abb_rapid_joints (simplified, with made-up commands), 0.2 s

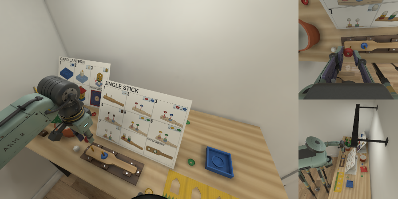R joints -105 97 68 127 -102 -99 2, 522 255 125, 11 9 -99, -43 -89 -12, 29. Torso joints 602. Base. Camera 242 0 544, 78 0 -62, 0 -100 0
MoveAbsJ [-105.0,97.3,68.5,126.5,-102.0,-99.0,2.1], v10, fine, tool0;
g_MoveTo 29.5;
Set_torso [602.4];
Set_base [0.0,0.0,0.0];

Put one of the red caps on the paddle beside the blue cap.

MoveAbsJ [-104.4,98.4,74.1,123.6,-104.7,-97.7,2.7], v150, fine, tool0;
g_MoveTo 19.9;
